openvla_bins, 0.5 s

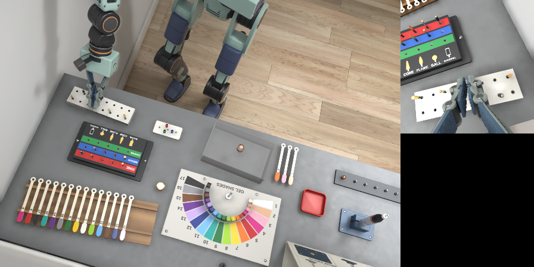R -332 -101 1195, -26 74 62, -94 -35 2, 5. Base. Camera 1161, 11 -37 -92

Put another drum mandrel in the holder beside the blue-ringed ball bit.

131 123 88 128 128 128 0 128 128 128
